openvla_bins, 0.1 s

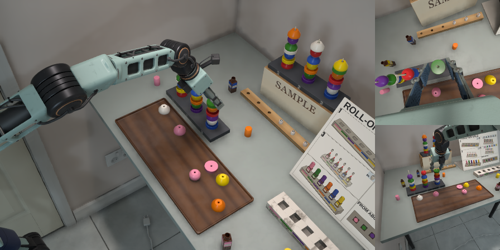R 83 -86 1336, 42 38 82, 54 62 -57, 50. Camera 1091, -1 -66 -75

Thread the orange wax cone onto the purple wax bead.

127 124 121 128 128 128 93
